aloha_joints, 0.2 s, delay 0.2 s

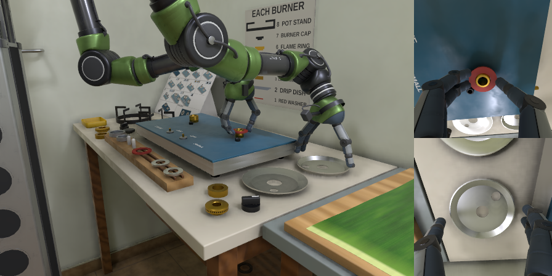R joints -10 28 58 -40 -85 -88, 633 -193 858, -1 0 -100, -21 98 0, 126, tips 0 -77 144, 12 76 145, -12 76 145. L joints -33 3 100 -21 -68 -147, 488 0 905, 0 0 -100, 100 -4 0, 42, tips 0 31 145, 12 -29 147, -12 -28 147. Torso joints 722. Base. Camera 54 -797 1131, 37 89 -27, 92 -39 -3
[-0.580, 0.050, 1.741, -0.369, -1.187, -2.570, 0.33, 0.000, 0.031, 0.145, 0.012, -0.029, 0.147, -0.012, -0.028, 0.147, -0.178, 0.483, 1.004, -0.699, -1.488, -1.542, 1.00, 0.000, -0.077, 0.144, 0.012, 0.076, 0.145, -0.012, 0.076, 0.145, 0.722, 0.000, 0.000, 0.000]

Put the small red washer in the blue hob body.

[-0.581, 0.047, 1.712, -0.374, -1.157, -2.556, 0.22, 0.000, 0.023, 0.144, 0.012, -0.023, 0.145, -0.012, -0.023, 0.145, -0.178, 0.483, 1.004, -0.699, -1.488, -1.542, 1.00, 0.000, -0.077, 0.144, 0.012, 0.076, 0.146, -0.012, 0.076, 0.146, 0.722, 0.000, 0.000, 0.000]
